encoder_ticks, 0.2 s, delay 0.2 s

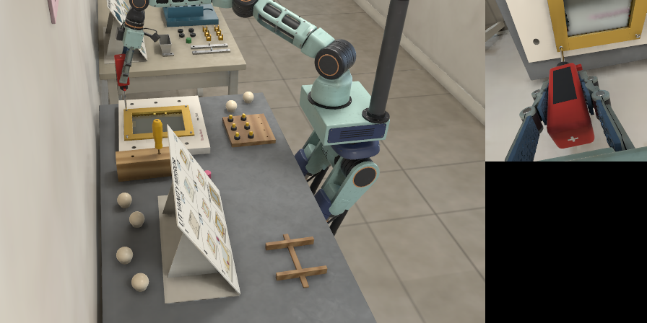R joints 45 66 58 47 -46 69 -13, 712 -278 185, 29 4 -96, -9 100 1, 41. Torso joints 374. Base. Camera 698 1521 1109, -19 -78 -59, -98 21 3
2564,2800,2704,2580,1523,2837,1896,41,374,0,0,2048

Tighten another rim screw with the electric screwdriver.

2550,2790,2713,2539,1537,2880,1844,32,374,0,0,2048
